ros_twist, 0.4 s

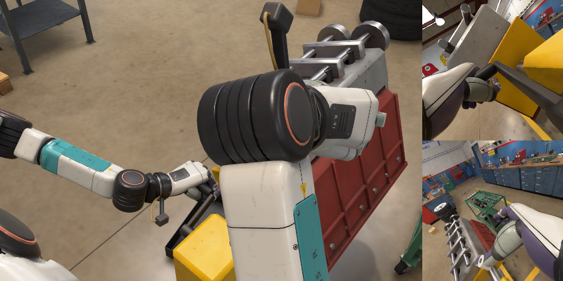R 421 -336 1429, 60 56 -57, 61 -78 -13, 93, tips 15 -10 122, 21 103 119, 4 105 123, -13 105 119, -28 101 98. L 501 -84 952, 49 -26 -83, -82 20 -54, 0, tips 35 -65 102, 18 -32 74, 5 -29 74, -8 -26 69, -19 -29 64. Camera 33 -497 1753, 53 47 -70, 67 -75 0

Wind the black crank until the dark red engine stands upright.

right_twist: {linear: {x: -0.001, y: 0.002, z: -0.001}, angular: {x: 0.00, y: 0.00, z: 0.00}}
right_gripper: {position: 0.093}
right_thumb: {thumb_x: 0.000, thumb_y: 0.000, thumb_z: 0.000}
right_index: {index_x: 0.000, index_y: 0.000, index_z: 0.000}
right_middle: {middle_x: 0.000, middle_y: 0.000, middle_z: 0.000}
right_ring: {ring_x: 0.000, ring_y: 0.000, ring_z: 0.000}
right_little: {little_x: 0.000, little_y: 0.000, little_z: 0.000}
left_twist: {linear: {x: -0.071, y: 0.000, z: -0.183}, angular: {x: 0.01, y: 0.19, z: 0.01}}
left_gripper: {position: 0.000}
left_thumb: {thumb_x: 0.000, thumb_y: 0.002, thumb_z: -0.002}
left_index: {index_x: 0.000, index_y: 0.000, index_z: 0.000}
left_middle: {middle_x: 0.000, middle_y: 0.000, middle_z: 0.000}
left_ring: {ring_x: 0.000, ring_y: 0.000, ring_z: 0.000}
left_little: {little_x: 0.000, little_y: 0.000, little_z: 0.000}
